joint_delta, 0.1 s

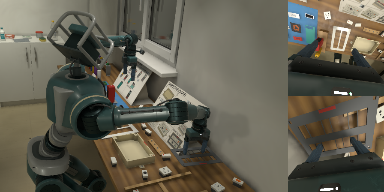R joints 106 31 -126 74 -67 71 130, 551 -234 79, -4 -2 -100, -99 9 4, 91. L joints 132 56 -102 109 -61 103 -126, 378 250 321, 1 0 -100, 0 -100 0, 110. Torso joints 270. Base. Camera -194 -1115 814, 41 83 -38, 91 -41 9

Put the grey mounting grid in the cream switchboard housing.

R524571513643451500579490 L500500500501500500500500 B500500500
